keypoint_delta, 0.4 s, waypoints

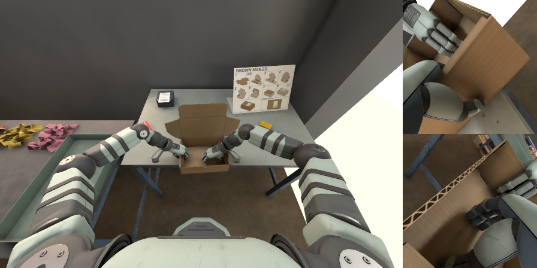R 58 671 339, -1 100 1, -100 -1 -10, 63, tips 13 1 104, 18 76 105, 4 75 105, -11 77 102. L -112 660 350, 1 100 1, -100 1 -7, 10, tips 14 -36 104, 19 -58 105, 3 -59 104, -11 -60 102. Base. Head 0 52. Camera 1465, 0 79 62, 100 0 0

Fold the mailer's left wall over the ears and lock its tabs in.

R503515499498500497507502498t500503501i500500500m500501501r500500500 L499506501508500499487501498t503474485i499519494m500509497r501505499 B500500500
